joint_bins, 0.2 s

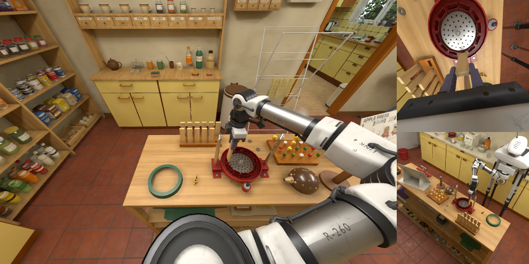R joints 80 108 -89 115 -73 84 123, 648 -155 209, 0 0 -100, -100 -2 0, 29. Torso joints 671. Base. Head 0 44. Camera 252 0 666, 72 0 -69, 0 -100 0

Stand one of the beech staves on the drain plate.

128 128 127 128 127 128 128 49 128 128 128 128 128 128
